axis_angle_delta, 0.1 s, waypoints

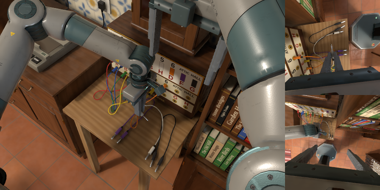R 529 -61 550, 0 0 -100, 6 -100 0, 128. L 582 90 161, 0 0 -100, -100 -7 0, 12. Base. Camera 183 -230 917, 48 37 -79, 64 -77 3

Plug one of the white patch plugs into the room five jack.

right position: 0.0 0.1 0.1; rotation: -0.05 -0.79 -0.61 0.3
left position: 3.8 3.2 2.0; rotation: -0.08 -0.28 0.96 39.6; gripper: 0.0
base: 0.0 0.0 0.0
